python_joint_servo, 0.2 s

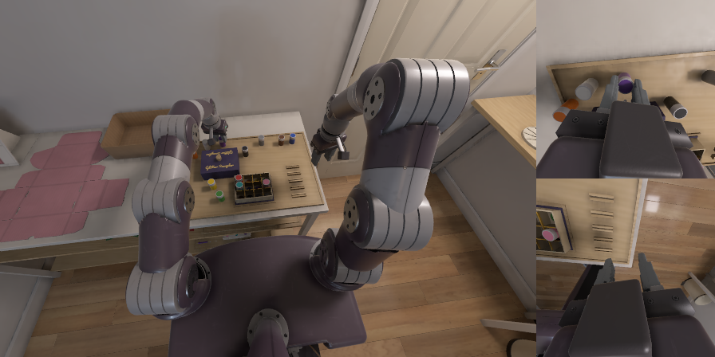R joints 11 10 21 107 0 41 -27, 403 -254 180, 1 0 -100, 28 -96 0, 44. L joints -6 63 7 53 3 43 -13, 660 122 64, 23 -6 -97, -27 -96 0, 27. Torso joints 705. Base. Camera 11 -10 745, 51 -7 -86, -13 -99 0
right.servo_j([0.190, 0.172, 0.370, 1.872, 0.004, 0.717, -0.475])
right.gripper.move(0.044)
left.servo_j([-0.096, 1.103, 0.121, 0.927, 0.057, 0.748, -0.218])
left.gripper.move(0.027)
torso.move(0.705)
base.move(0.000, 0.000, 0.000)

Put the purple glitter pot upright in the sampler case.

right.servo_j([0.191, 0.170, 0.370, 1.874, 0.004, 0.716, -0.475])
left.servo_j([-0.104, 0.997, 0.139, 1.010, 0.070, 0.755, -0.267])
left.gripper.move(0.023)
